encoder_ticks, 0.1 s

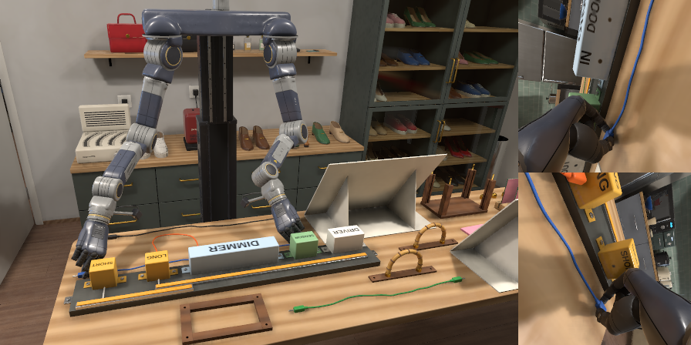R joints 54 24 -40 57 10 -30 -36, 543 -479 14, 8 -50 -86, 99 16 0, 0, tips 15 36 123, 16 59 124, 7 43 67, -10 41 58, -21 40 53. L joints 14 21 -57 64 -31 -56 30, 544 137 14, 15 54 -83, -96 27 0, 1, tips 15 -35 123, 16 -57 125, 6 -44 63, -10 -41 57, -22 -41 52. Torso joints 711. Base. Camera 1483 -262 704, -88 25 -41, 27 96 3
2659,2327,1599,2692,2159,1708,1635,0,15,36,123,16,59,124,7,43,67,-10,41,58,-21,40,53,2209,2288,1402,2772,1694,1405,2395,1,15,-35,123,16,-57,125,6,-44,63,-10,-41,57,-22,-41,52,711,0,0,2048

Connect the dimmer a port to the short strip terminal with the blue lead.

2659,2328,1598,2689,2160,1705,1634,0,17,49,119,18,45,119,7,43,64,-10,41,58,-21,40,52,2206,2288,1402,2770,1696,1403,2396,0,17,-50,118,18,-43,120,6,-45,63,-11,-42,56,-21,-41,51,711,0,0,2048
